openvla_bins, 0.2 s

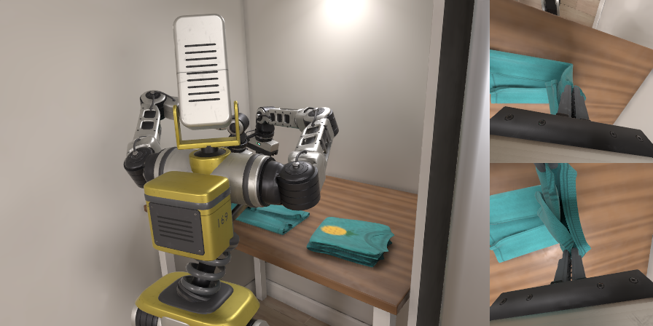R 52 20 1459, -12 89 43, -75 -37 55, 4. L -37 57 1364, -7 87 48, -75 -37 55, 4. Base. Camera 1424, -6 -95 -31

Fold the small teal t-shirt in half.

120 128 130 127 124 126 3 122 128 129 127 123 128 1 128 128 125
